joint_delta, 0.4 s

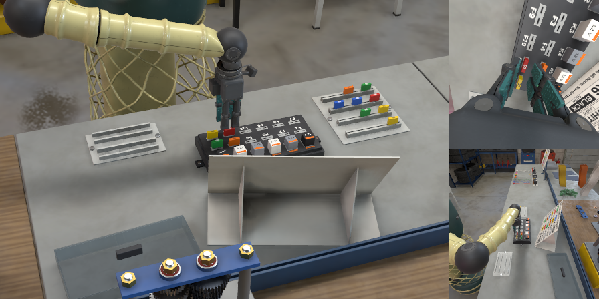R joints 105 45 69 113 96 77 -9, 678 -153 101, 0 0 -100, 96 -27 0, 24. Torso joints 623. Base. Camera 1934 -1038 1336, -62 43 -66, 56 83 2

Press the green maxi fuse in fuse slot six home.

R493542492517486500476500 T499 B500500500
